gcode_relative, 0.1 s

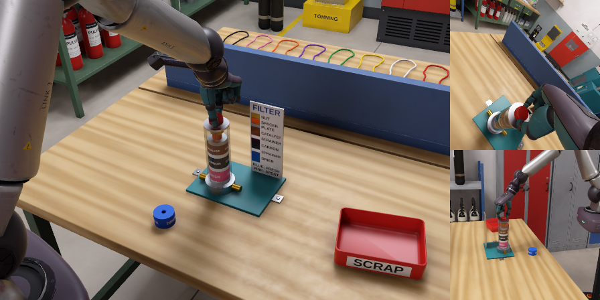R 603 108 206, -1 -2 -100, 86 51 -2, 12, tips 14 29 124, 15 68 125, 7 45 63, -10 42 56, -22 42 51. Base. Camera -23 -532 762, 58 57 -59, 68 -73 -5

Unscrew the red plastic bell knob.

G91 G1 X0.4 Y0.5 Z-0.1 A0.4 B-0.3 C12.7 S0.0
